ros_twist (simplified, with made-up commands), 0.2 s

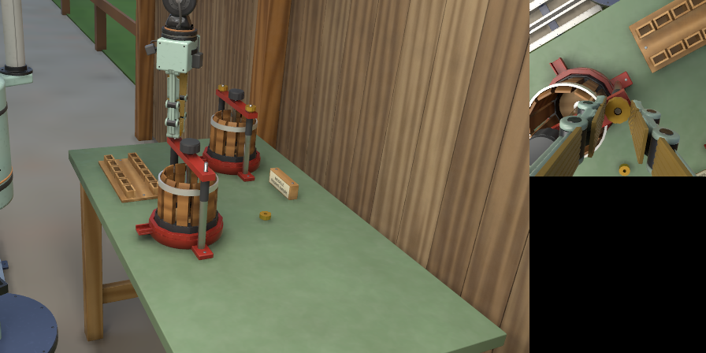R 461 392 263, 0 0 -100, -51 86 0, 33. Base. Camera 1622 -681 832, -56 72 -40, 76 65 9

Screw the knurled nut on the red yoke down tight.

twist: {linear: {x: 0.000, y: 0.000, z: 0.000}, angular: {x: 0.00, y: 0.00, z: -0.16}}
gripper: {position: 0.001}
cmd_vel: {linear: {x: 0.000, y: 0.000}, angular: {z: 0.00}}
